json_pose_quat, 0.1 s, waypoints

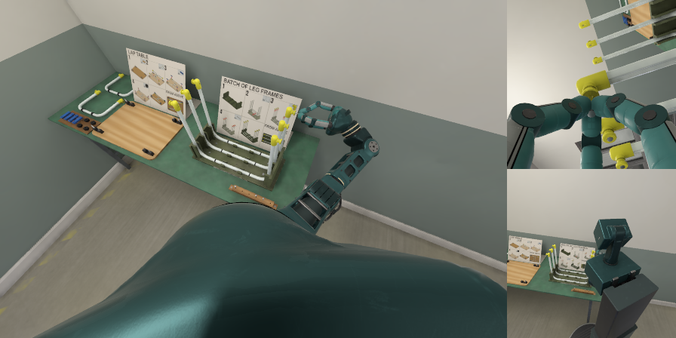R 515 -275 350, 48 88 -3, -68 36 -64, 0, tips 0 -9 151, 7 4 152, -5 3 152. Base. Camera 95 -13 779, 48 -10 -87, -20 -98 0
{"arm": {"position": [0.515, -0.275, 0.350], "rotation": [0.686, -0.553, 0.454, 0.128], "gripper": 0.000, "thumb": [0.000, -0.009, 0.151], "index": [0.007, 0.004, 0.152], "middle": [-0.005, 0.003, 0.152]}, "base": [0.000, 0.000, 0.000]}

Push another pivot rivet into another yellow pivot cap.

{"arm": {"position": [0.519, -0.269, 0.349], "gripper": 0.001, "thumb": [0.001, 0.000, 0.146], "index": [-0.002, -0.006, 0.145], "middle": [0.003, -0.003, 0.147]}}
